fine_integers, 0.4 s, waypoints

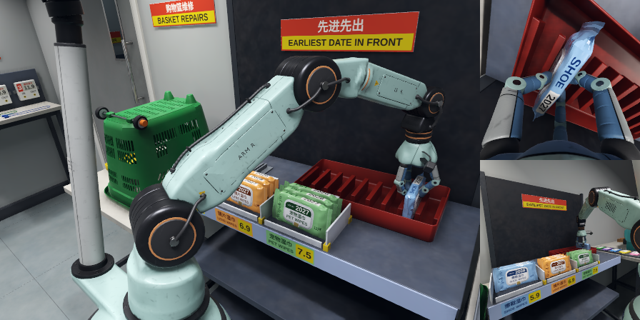R 561 -274 75, 0 -5 -100, -4 100 -5, 23, tips 0 -21 146, 15 10 146, -16 10 145. Base. Camera -287 -429 556, 66 62 -43, 65 -75 -8
56100,-27404,7507,-571,31369,-838,2313,0,-2121,14645,1549,994,14563,-1601,1040,14543,0,0,0

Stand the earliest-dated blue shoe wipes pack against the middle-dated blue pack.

56048,-27428,15549,-569,31366,-841,2273,0,-1879,14570,1658,941,14580,-1706,985,14560,-21,10,0
